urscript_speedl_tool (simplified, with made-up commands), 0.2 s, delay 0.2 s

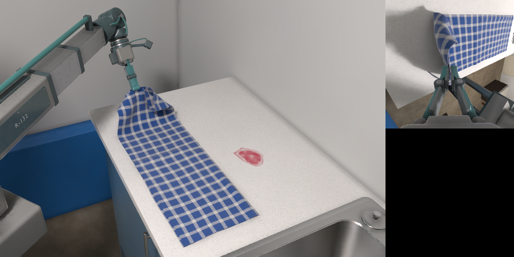R -192 678 1204, 32 84 -43, 32 -52 -79, 3. Base. Camera 1726, 0 58 82, 100 -1 0

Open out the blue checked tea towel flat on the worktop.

speedl(in_tool([-0.012, -0.117, 0.067, -0.10, -0.08, -0.06]), a=5)
rq_move(240)
set_base([0.000, 0.000, 0.00])
